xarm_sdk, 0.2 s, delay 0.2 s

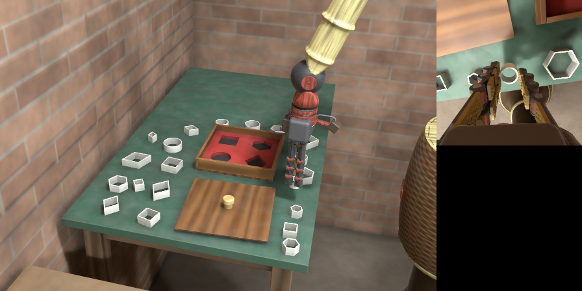R 470 111 876, 0 -1 -100, 0 -100 1, 29. Base. Camera 269 1236 1601, 30 -81 -50, -93 -36 2
arm.set_servo_cartesian([470.2, 110.6, 875.6, 179.7, -0.3, -0.3])
arm.set_gripper_position(185)
base.move(0.0, 0.0, 0.0)

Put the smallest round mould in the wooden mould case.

arm.set_servo_cartesian([552.2, 79.2, 893.5, 180.0, 0.2, -0.3])
arm.set_gripper_position(147)
